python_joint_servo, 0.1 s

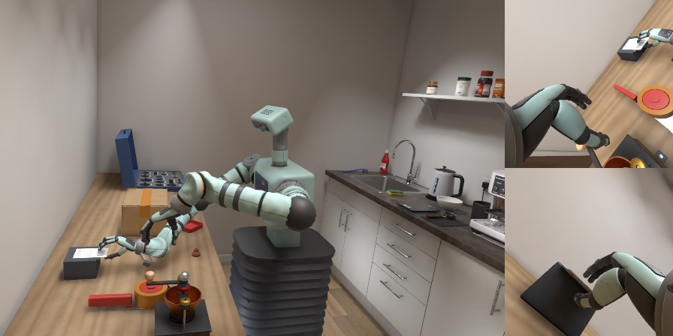R joints 66 9 -84 45 -24 -72 146, 691 -3 76, 86 1 -50, 50 1 87, 31, tips 12 17 104, 18 61 105, 4 61 106. L joints 61 94 -44 110 105 -73 48, 497 356 281, 0 0 -100, -99 17 0, 61, tips 12 -3 104, 18 -76 105, 3 -76 105. Torso joints 270. Base. Camera 532 1357 733, -27 -94 -21, -96 26 9
right.servo_j([1.158, 0.162, -1.467, 0.792, -0.412, -1.248, 2.552])
right.gripper.move(0.031)
right.move_thumb(0.012, 0.017, 0.104)
right.move_index(0.018, 0.061, 0.105)
right.move_middle(0.004, 0.061, 0.106)
left.servo_j([1.063, 1.640, -0.760, 1.928, 1.839, -1.267, 0.841])
left.gripper.move(0.061)
left.move_thumb(0.012, -0.003, 0.104)
left.move_index(0.018, -0.076, 0.105)
left.move_middle(0.003, -0.076, 0.105)
torso.move(0.270)
base.move(0.000, 0.000, 0.000)

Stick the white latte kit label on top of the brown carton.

right.servo_j([1.158, 0.162, -1.467, 0.793, -0.412, -1.248, 2.551])
right.gripper.move(0.025)
right.move_thumb(0.013, 0.021, 0.104)
right.move_index(0.018, 0.057, 0.105)
right.move_middle(0.004, 0.056, 0.105)
left.servo_j([1.063, 1.639, -0.760, 1.927, 1.840, -1.267, 0.840])
left.gripper.move(0.060)
left.move_middle(0.004, -0.077, 0.105)
